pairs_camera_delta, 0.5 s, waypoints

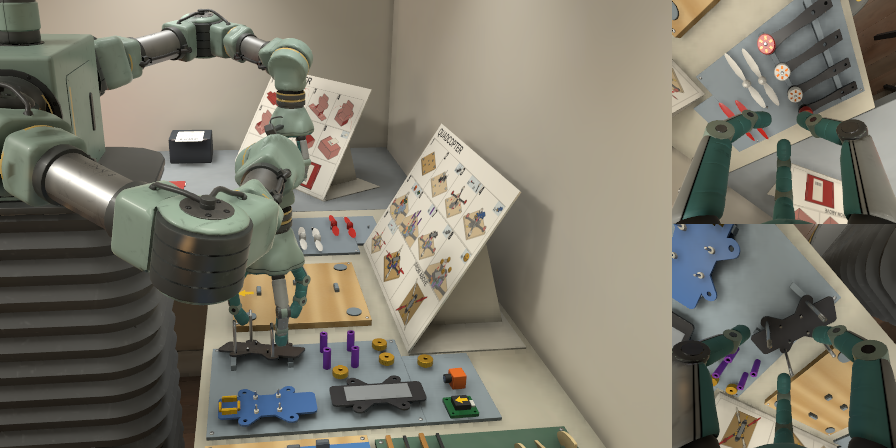R -94 143 1026, -2 93 36, -30 -35 89, 76, tips 0 -51 147, 40 21 146, -36 21 146. L -96 -105 1464, -2 93 37, -99 2 -11, 34, tips 0 25 146, 22 -13 146, -22 -13 146. Base. Camera 572, 2 -93 -37

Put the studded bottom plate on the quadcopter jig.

R: position x=+0 y=-13 z=-5 grip=-1 thumb thumb_x=+0 thumb_y=+5 thumb_z=+0 index index_x=+0 index_y=+2 index_z=+1 middle middle_x=-3 middle_y=+3 middle_z=+1 | L: grip=+1 thumb thumb_x=+0 thumb_y=+0 thumb_z=+0 index index_x=+0 index_y=-1 index_z=+0 middle middle_x=+0 middle_y=+0 middle_z=+0 | base forward=+0 left=+0 turn_left=+0.0
